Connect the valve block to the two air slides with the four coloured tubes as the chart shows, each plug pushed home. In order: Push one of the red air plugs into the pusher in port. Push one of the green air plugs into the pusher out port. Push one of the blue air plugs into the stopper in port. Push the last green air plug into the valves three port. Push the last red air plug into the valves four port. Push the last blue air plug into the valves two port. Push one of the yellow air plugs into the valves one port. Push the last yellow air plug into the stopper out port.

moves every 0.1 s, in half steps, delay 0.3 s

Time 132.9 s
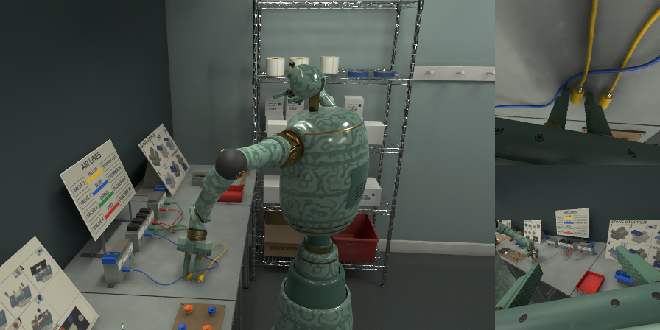C519 R543595757416516448447498585110e634639762 L452709546485590460593500463014e488602533

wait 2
L501504506503500500510
L499502507503500500506
L501502508
L504502508
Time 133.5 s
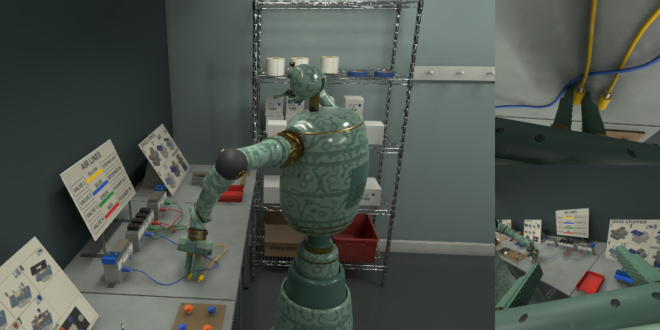C519 R543595757416516448447498585110e634639762 L452709546484590460593500463014e488602533

L504504508
hold
L502506504504500498480
hold
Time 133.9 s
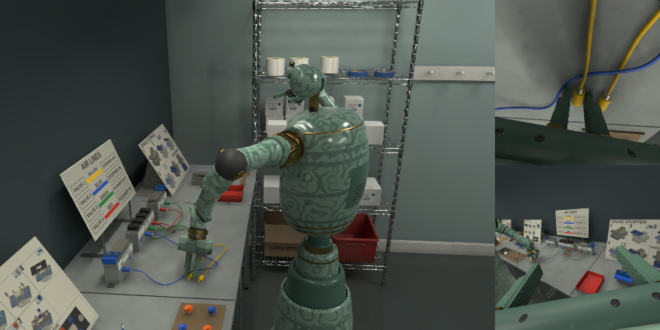C519 R543595757416516448447498585110e634639762 L452709547484591461593500463020e488602533

hold
hold
hold
hold
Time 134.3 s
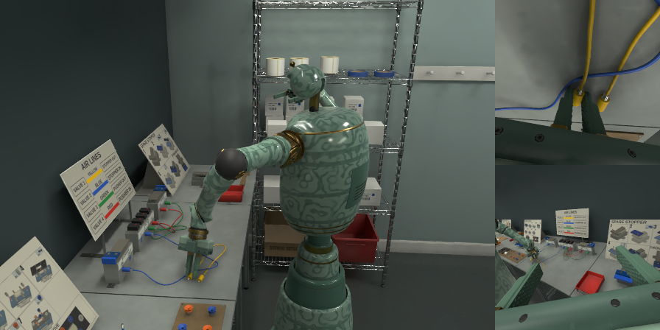C519 R543595757416516448447498585110e634639762 L452709547485591461593500463014e488602533

L500486503
L498462506503502500500
L489430514503510500500
L479414529504522501500e535452490
L461434553507542504500
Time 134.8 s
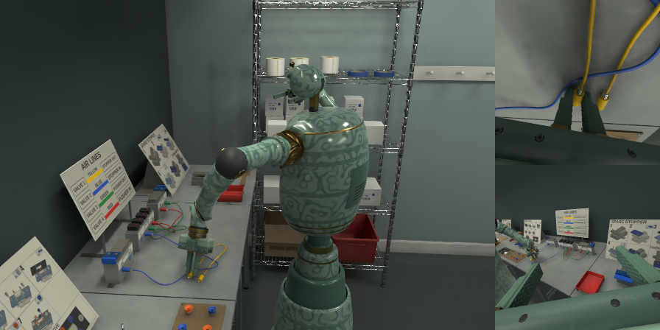C519 R543595757416516448447498585110e634639762 L452707548485591462593500463014e488601533

L445468576512558505500
L436488587511566506500
L434494589506568508500
L434498589499568507500
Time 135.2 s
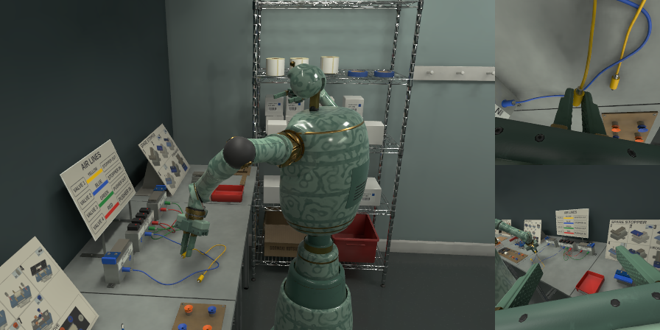C519 R543595757416516448447498585110e634639762 L444692560473593474578505437014e493593532

L436502590496568505500
L437508588493566502500
L439514587490564502500
L438526575490556502500
